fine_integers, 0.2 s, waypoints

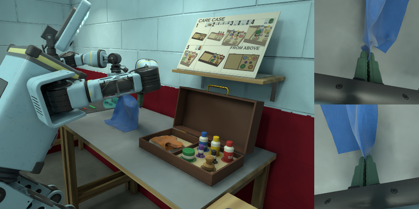R 559 -114 151, 1 15 -99, 100 -3 0, 2. L 568 119 186, 1 -14 -99, -100 2 -1, 2. Base. Camera -246 -1086 477, 67 70 -25, 72 -69 3
55910,-11357,15093,-21796,-21126,-1678,223,56764,11932,18606,21305,-21735,1672,188,0,0,0

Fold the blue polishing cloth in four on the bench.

56547,-11395,14780,-21807,-21113,-1674,157,57495,11968,18243,21286,-21752,1670,0,1,-2,-3
